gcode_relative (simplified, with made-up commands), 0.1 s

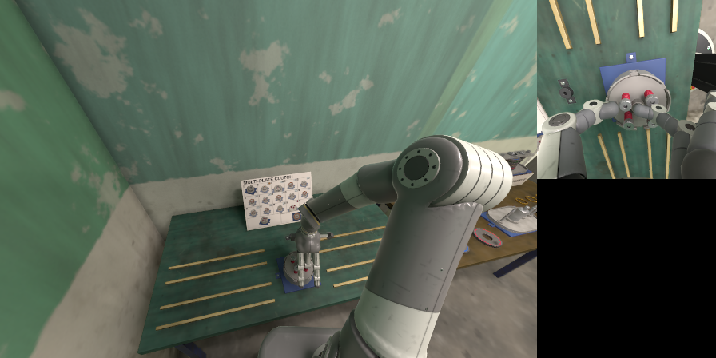R 449 17 99, 0 0 -100, -100 -4 0, 22, tips 0 -24 158, 30 125 156, 0 21 160, -30 124 157. Base. Camera 26 159 864, 78 2 -63, 3 -100 0

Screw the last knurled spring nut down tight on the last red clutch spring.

G91 G1 X0.0 Y0.0 Z0.0 A0.0 B0.0 C0.0 S21.7
